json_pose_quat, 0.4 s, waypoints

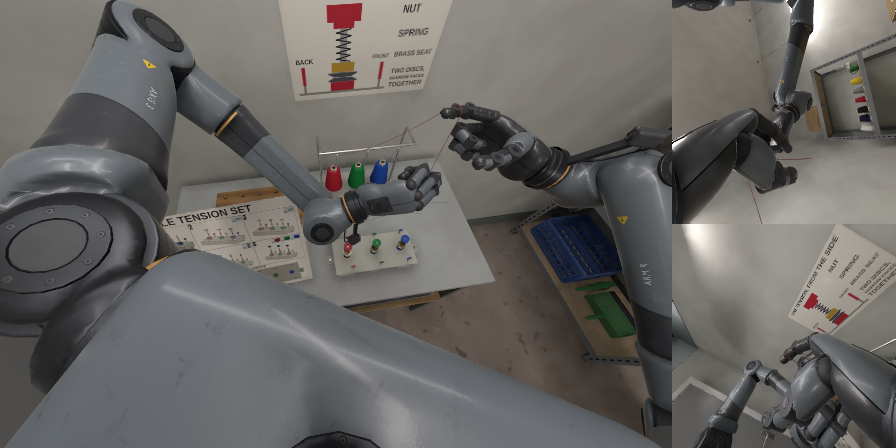R 419 -48 511, -64 75 19, 76 65 0, 50, tips 17 1 124, 28 91 125, 6 44 75, -13 40 67. L 443 -28 400, 94 -35 1, 29 76 -58, 10, tips 17 -27 124, 25 -64 125, 6 -44 75, -13 -40 66. Base. Head 22 62. Camera 110 24 742, 44 17 -88, 37 -93 0
{"right": {"position": [0.419, -0.048, 0.511], "rotation": [0.702, -0.267, -0.576, -0.322], "gripper": 0.050, "thumb": [0.017, 0.001, 0.124], "index": [0.028, 0.091, 0.125], "middle": [0.006, 0.044, 0.075], "ring": [-0.013, 0.040, 0.067]}, "left": {"position": [0.443, -0.028, 0.400], "rotation": [0.627, -0.091, 0.698, -0.334], "gripper": 0.010, "thumb": [0.017, -0.027, 0.124], "index": [0.025, -0.064, 0.125], "middle": [0.006, -0.044, 0.075], "ring": [-0.013, -0.040, 0.066]}, "base": [0.000, 0.000, 0.000], "head": [0.380, 1.083]}

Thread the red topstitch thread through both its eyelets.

{"right": {"gripper": 0.049, "index": [0.027, 0.091, 0.125], "ring": [-0.013, 0.040, 0.066]}, "left": {"position": [0.453, -0.033, 0.399], "rotation": [0.626, -0.090, 0.700, -0.333], "gripper": 0.002, "thumb": [0.017, -0.033, 0.123], "index": [0.024, -0.056, 0.123], "middle": [0.006, -0.044, 0.073], "ring": [-0.013, -0.041, 0.066]}}
